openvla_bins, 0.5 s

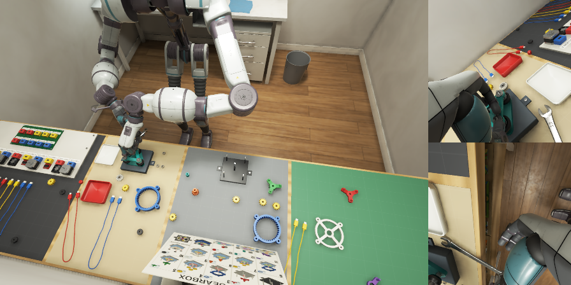R -419 -64 1211, 79 53 -30, 0 49 87, 84, tips 21 6 153, 30 110 154, 6 110 155. L -379 34 1073, 4 53 85, 37 -80 48, 5, tips 24 -39 133, 27 -72 136, 9 -55 79. Base. Camera 984, -4 -52 -85

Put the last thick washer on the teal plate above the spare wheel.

128 128 128 128 128 128 181 128 128 128 128 128 128 128 128 128 128 126 124 128 128 128 16 127 136 131 126 120 131 128 128 128 128 128 128
